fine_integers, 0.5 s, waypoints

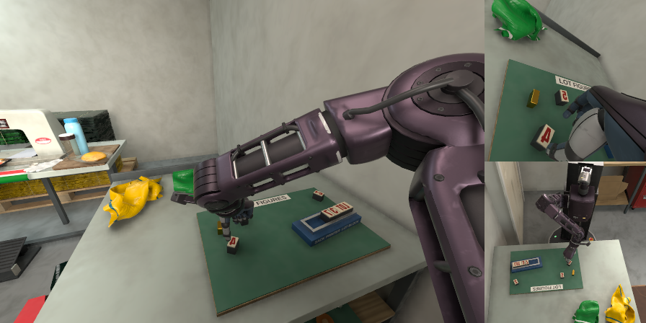R 485 -55 81, -1 0 -100, 88 -47 0, 27, tips 13 12 104, 12 67 105, 6 37 62, -8 33 55, -18 33 50. Base. Camera 142 -17 405, 90 -16 -40, -18 -98 0
48518,-5511,8104,-26934,-16168,105,2697,1289,1220,10431,1236,6667,10540,550,3687,6226,-845,3331,5498,-1805,3274,4984,0,0,0

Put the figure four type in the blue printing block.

48434,-5514,3920,-26766,-16407,-89,2741,1295,1245,10495,1238,6661,10543,552,3674,6149,-848,3332,5498,-1793,3279,4969,-20,-19,0
